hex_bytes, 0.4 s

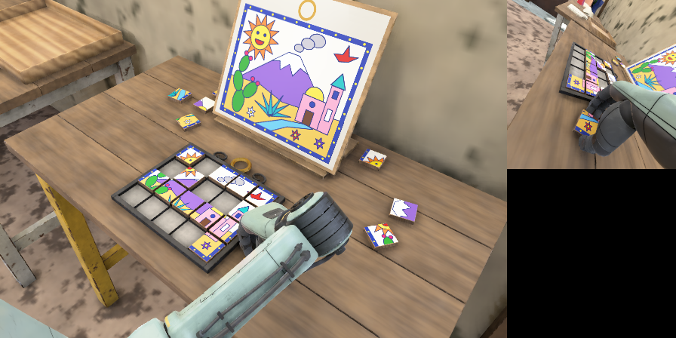R 14 656 452, 0 100 0, -45 0 89, 48, tips 19 22 148, 31 88 150, 8 89 149, -13 48 76. Base. Camera 674, 0 68 73, 100 0 0

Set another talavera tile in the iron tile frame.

84C8606657FA8028DDB7E80B8107FD7FF7EA8038017E380980080E7C6800800800
